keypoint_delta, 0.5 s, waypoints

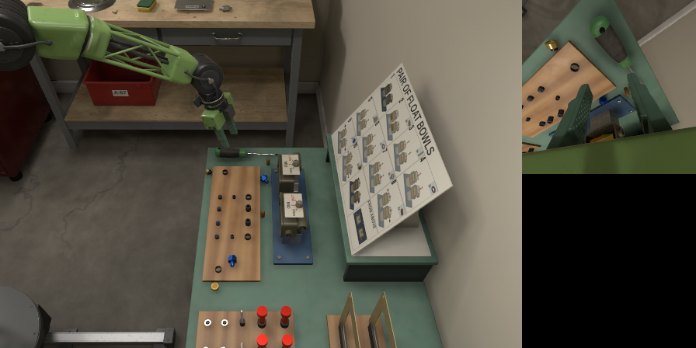R -89 889 936, 26 97 -4, 37 -6 93, 50. Base. Camera 1866, 1 75 67, 100 -1 0

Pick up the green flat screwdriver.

R474545520536491503486500514 B500500500
